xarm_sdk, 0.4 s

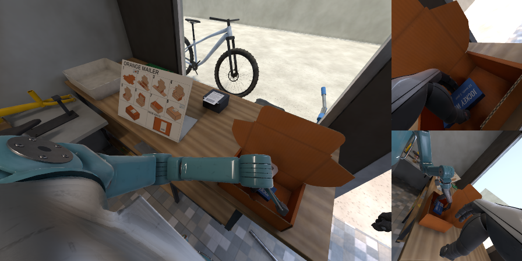R 396 -240 201, 12 27 -96, 40 87 29, 73, tips 15 3 124, 21 91 125, 4 91 126. L 445 13 60, 0 1 -100, -98 18 0, 50, tips 15 -14 124, 21 -79 125, 5 -79 125. Base. Head 38 46. Camera 135 50 554, 55 43 -72, 61 -79 0
right.set_servo_cartesian([396.2, -240.5, 201.4, 162.9, -0.2, 155.0])
right.set_gripper_position(651)
right.move_thumb(15.1, 2.5, 124.4)
right.move_index(21.3, 91.3, 124.9)
right.move_middle(4.2, 90.8, 125.8)
left.set_servo_cartesian([445.1, 12.5, 60.4, 179.8, 0.5, -100.2])
left.set_gripper_position(443)
left.move_thumb(15.3, -13.7, 124.4)
left.move_index(21.3, -78.6, 125.1)
left.move_middle(4.7, -79.0, 125.1)
base.move(0.0, 0.0, 0.0)
head.move(37.9, 46.1)

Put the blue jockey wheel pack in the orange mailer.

right.set_servo_cartesian([396.1, -240.9, 201.9, 162.8, -0.2, 155.0])
right.set_gripper_position(649)
right.move_thumb(15.2, 2.5, 124.4)
right.move_index(20.9, 90.6, 125.1)
right.move_middle(4.2, 90.9, 125.8)
left.set_servo_cartesian([445.2, 13.6, 20.1, 180.0, 0.0, -100.7])
left.set_gripper_position(313)
left.move_thumb(15.3, -19.2, 123.9)
left.move_index(21.3, -75.1, 125.1)
left.move_middle(4.3, -77.0, 124.6)
base.move(0.0, 0.1, 0.0)
head.move(37.7, 46.1)
